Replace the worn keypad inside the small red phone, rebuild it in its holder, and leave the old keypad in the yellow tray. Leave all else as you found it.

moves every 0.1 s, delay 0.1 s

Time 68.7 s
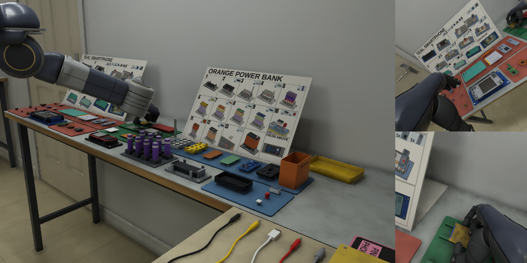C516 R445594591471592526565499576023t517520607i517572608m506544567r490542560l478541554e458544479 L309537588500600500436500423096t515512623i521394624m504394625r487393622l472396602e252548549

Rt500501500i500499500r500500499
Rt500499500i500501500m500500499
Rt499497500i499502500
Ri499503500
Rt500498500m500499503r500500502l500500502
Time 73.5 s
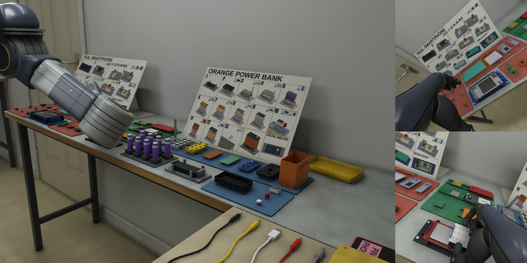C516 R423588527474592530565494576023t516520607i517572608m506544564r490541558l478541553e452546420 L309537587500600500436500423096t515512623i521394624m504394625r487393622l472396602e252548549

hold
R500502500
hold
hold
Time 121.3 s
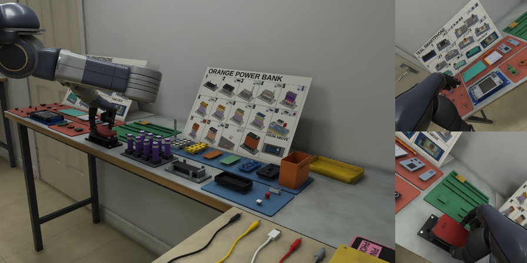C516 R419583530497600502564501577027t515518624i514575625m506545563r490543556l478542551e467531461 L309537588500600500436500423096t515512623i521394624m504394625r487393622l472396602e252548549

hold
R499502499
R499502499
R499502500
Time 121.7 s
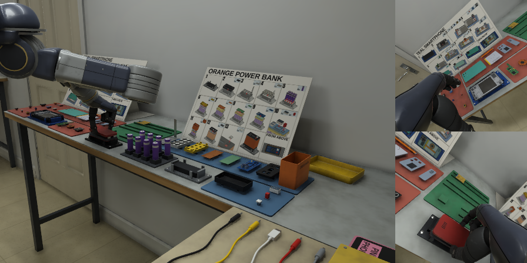C516 R419584530497600502564501577027t515518624i514575625m506545563r490543556l478542551e467532461 L309537588500600500436500423096t515512623i521394624m504394625r487393622l472396602e252548549

R499502499
R499502499500500499500
R500502499499500498500
R500501499498500497500
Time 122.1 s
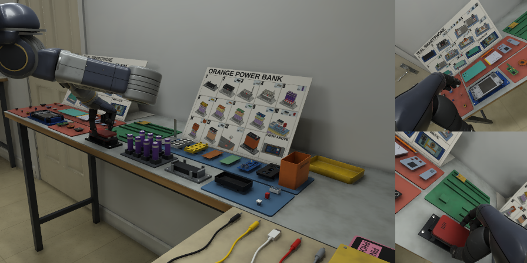C516 R419585530498600501564500577027t515518624i514575625m506545563r490543556l478542551e466532463 L309537588500600500436500423096t515512623i521394624m504394625r487393622l472396602e252548549

Rt500515497
R500500499
R500500499
hold
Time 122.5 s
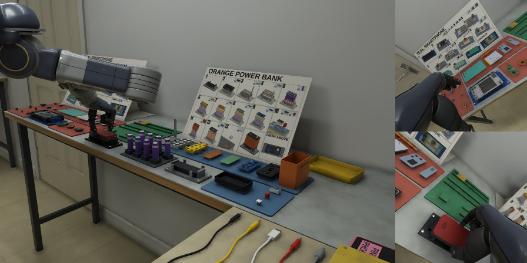C516 R419585530500600500564500577027t514518624i514575625m506545563r490543556l478542551e466532464 L309537588500600500436500423096t515512623i521394624m504394625r487393622l472396602e252548549

hold
Rt500512498i502488498
Rt500504500i501496500
Rt500499500i500501500
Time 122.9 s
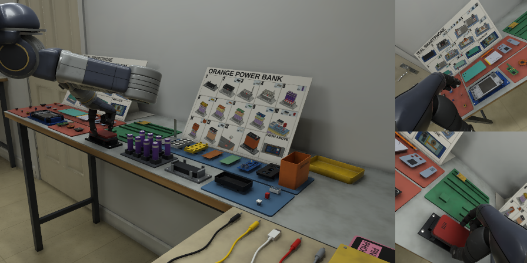C516 R419585530500600500564500577028t514517624i515576625m506545563r490543556l478542551e466532464 L309537588500600500436500423096t515512623i521394624m504394625r487393622l472396602e252548549

Rt500498500i499502500
Rt500497500i499503500
Rt500496500i500504500
Rt501496500i501505500m500499505r500498504l500498504
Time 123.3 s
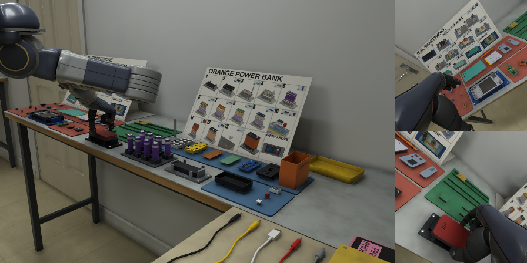C516 R419585530500600500564500577033t514514624i514579625m506545563r490543556l478542551e466532464 L309537588500600500436500423096t515512623i521394624m504394625r487393622l472396602e252548549

Ri501503500m500498507r500499503l500499503
Rm500498508r500498507l501498506
Rm500500506r500500504l500500503
R501498500m500501504r500500504l500500503
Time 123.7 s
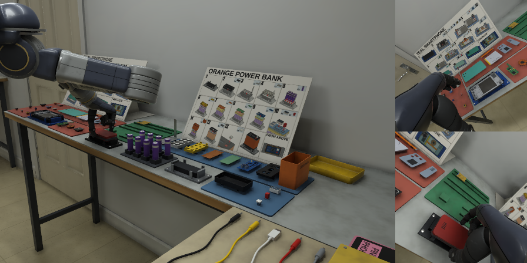C516 R419585530500600500564500577036t515511624i515582625m506542571r490541562l478540556e466532464 L309537588500600500436500423096t515512623i521394624m504394625r487393622l472396602e252548549

R505492505m500501503r500500502l500500502
R510487510r500500502
R515490515e503488498
R516496516r500500502l501500501
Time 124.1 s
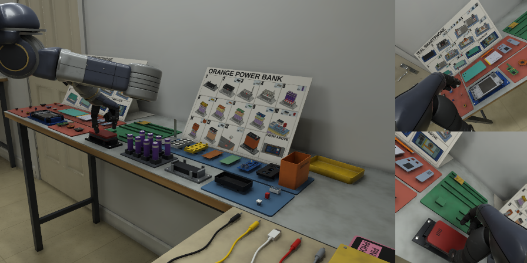C516 R424581536500600500564500577037t515511624i515582625m506543574r490541565l478540558e467529464 L309537588500600500436500423096t515512623i521394624m504394625r487393622l472396602e252548549

R511499510r500499501
R504499503501501500500r500499501
Rl500499501
hold
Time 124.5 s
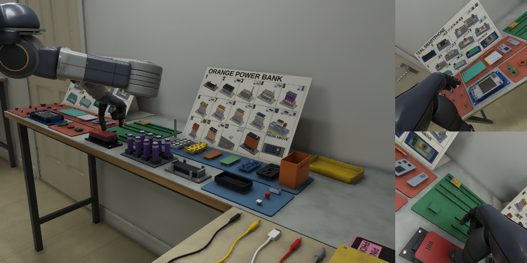C516 R426581537500600500565500576037t515511624i515582625m506543574r490540566l479539559e467529464 L309537588500600500436500423096t515512623i521394624m504394625r487393622l472396602e252548549

hold
hold
R500502499
R500504498
R500504498
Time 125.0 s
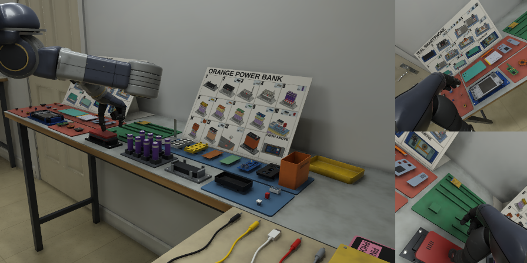C516 R426582537500600500565500576037t515511624i515582625m506543574r490540566l478539560e467529463 L309537588500600500436500423096t515512623i521394624m504394625r487393622l472396602e252548549

R500504499
R500505499
R500507499
R500509499
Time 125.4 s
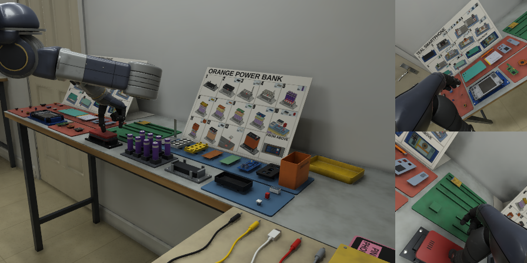C516 R426583537499600500565500576038t515510624i515582625m506543574r490540566l478539560e467530463 L308537588500600500436500423096t515512623i521394624m504394625r487393622l472396602e252548549

R500510499
R500510498500500499500t501502501
Rt501503501
hold
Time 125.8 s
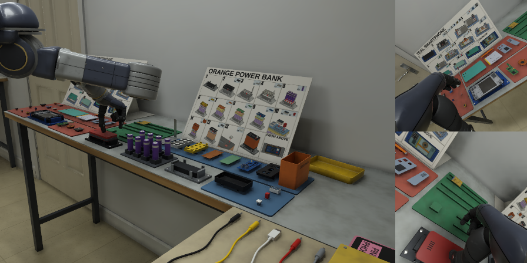C516 R426583538498600499565501576038t514510624i515582625m506543574r490540566l478539560e467530463 L308537587500600500436500423096t515512623i521394624m504394625r487393622l472396602e252548549

Rt502503501
hold
R500508498
R500502498t502503501
R500494498
R500488499t502502500e501491503
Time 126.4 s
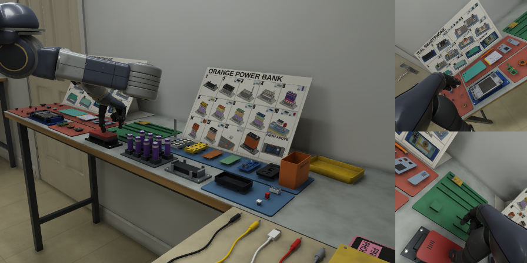C516 R426582537499600499565502576035t516513625i515582625m506543574r490540566l478539560e467530464 L309537588500600500436500423096t515512623i521394624m504394625r487393622l472396602e252548549

R499486499t500500499e502491502
R499491498t499498499
hold
R500499499
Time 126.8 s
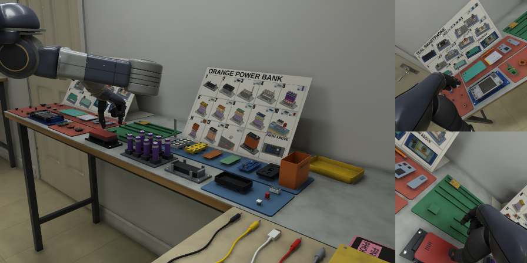C516 R425579537500600500565500576036t515512624i515582625m506543574r490540566l478539560e467527464 L308537588500600500436500423096t515512623i521394624m504394625r487393622l472396602e252548549

hold
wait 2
Ri500502500
Rt500495501i500507501
Rt500486501i500515500
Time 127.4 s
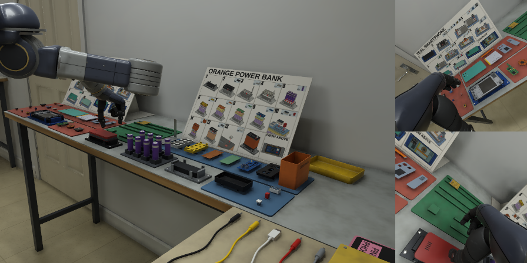C516 R425578537500600500565500576039t515510624i515584626m506543574r490540566l479539560e467527464 L309537588500600500436500423096t515512623i521394624m504394625r487393622l472396602e252548549

Rt500480499i500519498
Rt500482498i500516498
hold
hold
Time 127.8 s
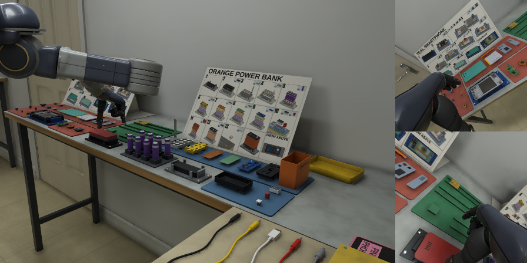C516 R425578537500600500565500576072t515488623i515605624m506543574r490540566l479539560e467527464 L309537588500600500436500423096t515512623i521394624m504394625r487393622l472396602e252548549

hold
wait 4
R505500511502500502500t500508502i500486502
R510501525504500504500t500512502i500482498
R513502536505500506500t500513501i500484496e499506502
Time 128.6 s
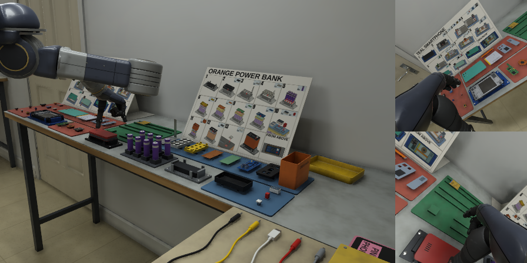C516 R427579541498600502565500576065t515491624i515598625m506543574r490540566l479539560e467529464 L309537588500600500436500423096t515512623i521394624m504394625r487393622l472396602e252548549

R514503542506500507500t500510498i500488486e498506506
R516503545506500508500t500509493i501489485e497508508
R516502546507500508500t500511486i501491488e496510510
R516502545507500508500t501511484i501497495e495510512
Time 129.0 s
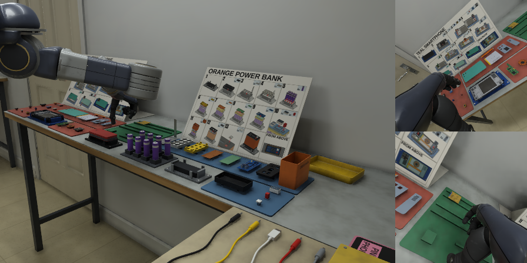C516 R434580560487599510565501576039t515507621i516578610m506543574r490540566l479539560e466532468 L309537588500600500436500423096t515512623i521394624m504394625r487393622l472396602e252548549

R516502545507500508500t501509491i500501500e494509515
R516503546507500508500t499503499i500497499m500500499r500500499l500500499e492509519
R515504545507500508500t500501498i500499500m500500501r500500501l501500500e491509520
R513509538507501507500t499500499i500498499m499500500r499500500e491510517
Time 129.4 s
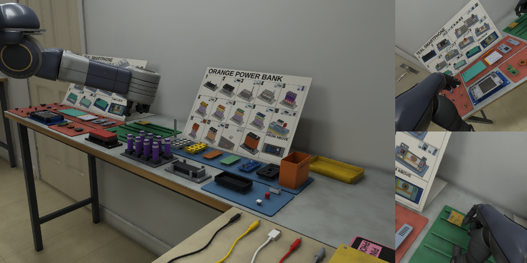C516 R441582580476595519564501576029t516516610i516575608m506543574r490540565l478539559e463535476 L309537588500600500436500423096t515512623i521394624m504394625r487393622l472396602e252548549

R510515529506501505500t500504498i500497499m500500498r500500498l500500499
R505520516t500499500i500501500m500501500r500499500l500500501
R502521505t500502500i500498500m500500499r500500499l500500499
R499514499t501500499i500502501m500500501r500500501l500500501
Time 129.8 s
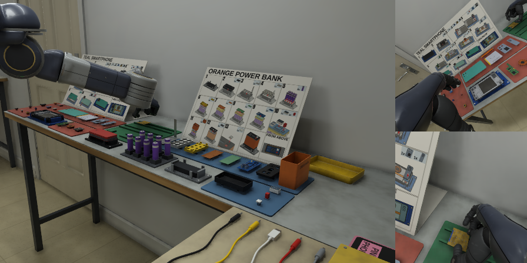C516 R445589591470592525565500576027t516517608i516574607m506544573r490540565l479539559e460540480 L309537588500600500436500423096t515512623i521394624m504394625r487393622l472396602e252548549

R500504498t501501498
Ri500502500m500500501
hold
hold
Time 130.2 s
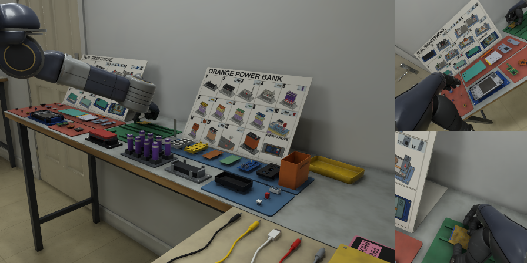C516 R445591591471592525565500576027t517518606i516576607m506544574r490540566l478539560e459541480 L309537588500600500436500423096t515512623i521394624m504394625r487393622l472396602e252548549

hold
hold
R500498499
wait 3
R500503499
R500507499500499500500
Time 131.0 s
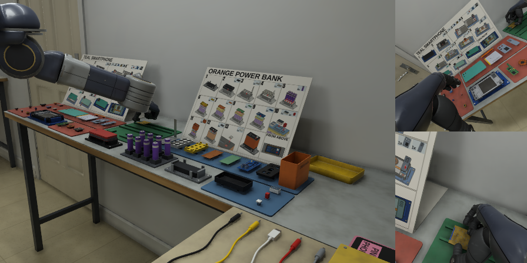C516 R445591591471592525565500576027t517518606i516576607m506544574r490540566l478539560e459541480 L309537588500600500436500423096t515512623i521394624m504394625r487393622l472396602e252548549

R500507498
R500504498
hold
R500501499
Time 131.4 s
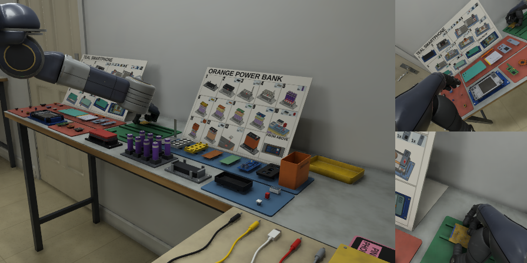C516 R445593591471592525564500577027t517518606i516576607m506544574r490540566l478539560e459542480 L309537588500600500436500423096t515512623i521394624m504394625r487393622l472396602e252548549

hold
hold
hold
Rt500505500i500495500
hold
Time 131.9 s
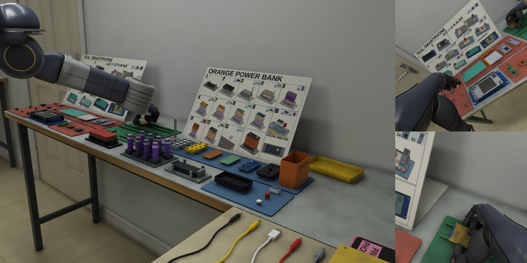C516 R445594591471592525564500577026t517519606i516575607m506544574r490540566l478539560e459543480 L309537588500600500436500423096t515512623i521394624m504394625r487393622l472396602e252548549

Rt500504500
Rt500499500i500499500
Rt500501499i501497499m500500498r500500499l501500499
Rt500502499i501496499m500500497r500500497l501500497
R500498499t500503499m500500497
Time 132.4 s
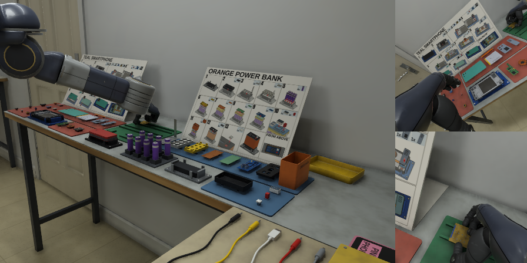C516 R445594591471592525564500577023t517520606i517572608m506544573r490540565l479539559e459543480 L309537588500600500436500423096t515512623i521394624m504394625r487393622l472396602e252548549

R500496499t500504499i500495499m500500497r500500497l501500497
R500491497m500500497r500500497l501500497e503493499
R500483494m500500497
R501473488m500500497r500500497l500500498
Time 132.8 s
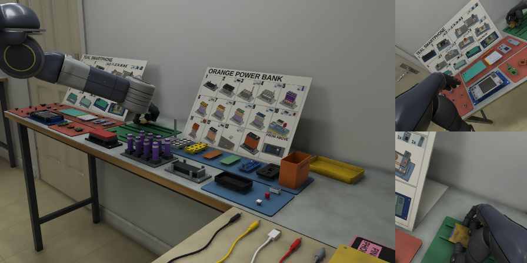C516 R445591590471592525564500577023t517520607i517572608m506544569r490540561l479539555e460540479 L309537588500600500436500423096t515512623i521394624m504394625r487393622l472396602e252548549

R502464480
R506463471500501501500m500500497r500501498l500501498e514484475
R510469462500502501500e514486466
R515475456500503500500e511491460
